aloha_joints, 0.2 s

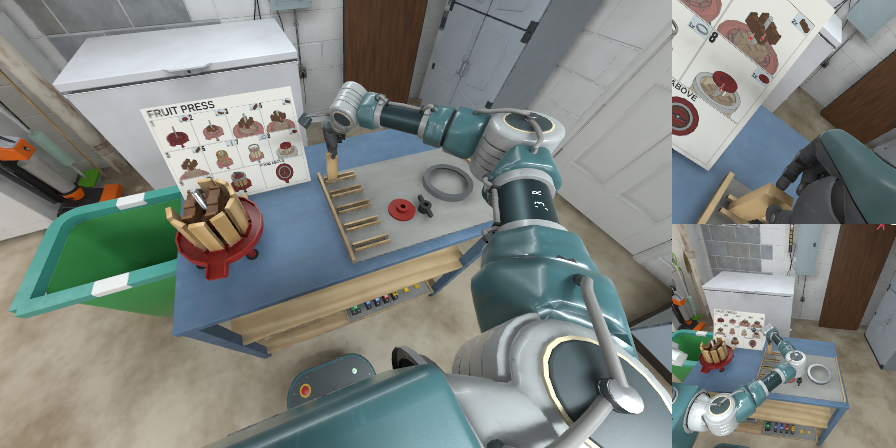R joints 86 44 -93 81 62 -57 47, 691 -200 135, 0 -1 -100, 100 -1 0, 7, tips 15 31 124, 15 61 125, 6 43 74, -10 40 66, -22 39 59. Torso joints 711. Base. Head -18 55. Camera 123 -27 591, 54 -18 -82, -32 -95 0
[1.507, 0.769, -1.614, 1.417, 1.075, -0.995, 0.816, 0.07, 0.015, 0.031, 0.124, 0.015, 0.061, 0.125, 0.006, 0.043, 0.074, -0.010, 0.040, 0.066, -0.022, 0.039, 0.059, 0.711, 0.000, 0.000, 0.000, -0.322, 0.962]

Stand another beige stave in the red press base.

[1.507, 0.769, -1.614, 1.416, 1.077, -0.995, 0.814, 0.02, 0.015, 0.035, 0.124, 0.015, 0.058, 0.125, 0.006, 0.043, 0.073, -0.010, 0.040, 0.066, -0.022, 0.039, 0.059, 0.711, 0.000, 0.000, 0.000, -0.321, 0.961]
